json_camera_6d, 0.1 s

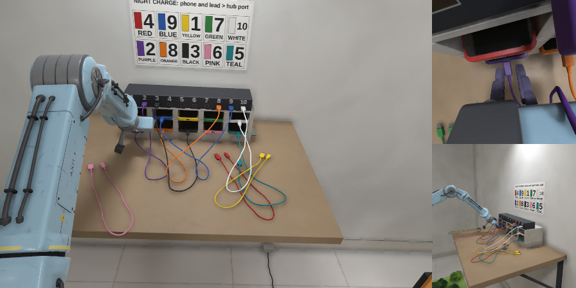R -285 -50 1029, -5 24 97, 100 4 4, 19. Camera 609, 5 -83 -56
{"arm": {"position": [-0.285, -0.050, 1.029], "rotation": [0.029, -0.969, 0.246, 0.998, 0.040, 0.041], "gripper": 0.019}}

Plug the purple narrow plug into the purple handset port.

{"arm": {"position": [-0.285, -0.049, 1.029], "rotation": [0.031, -0.970, 0.242, 0.999, 0.041, 0.036], "gripper": 0.027}}
